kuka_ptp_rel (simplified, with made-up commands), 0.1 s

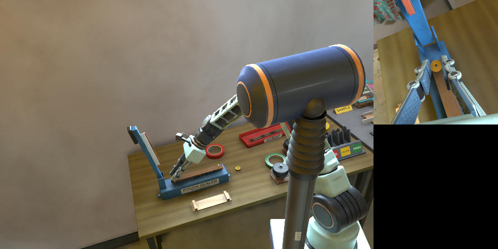R joints -31 37 18 102 51 30 78, 342 527 101, -15 63 -77, 97 23 1, 21. Torso joints 244. Base. Camera -523 267 965, 81 16 -57, 11 -99 -13

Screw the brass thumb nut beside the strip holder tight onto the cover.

PTP_REL {A1 -0.28, A2 -1.24, A3 1.14, A4 2.56, A5 3.72, A6 -5.16, A7 1.03}
GRIP(12.6)
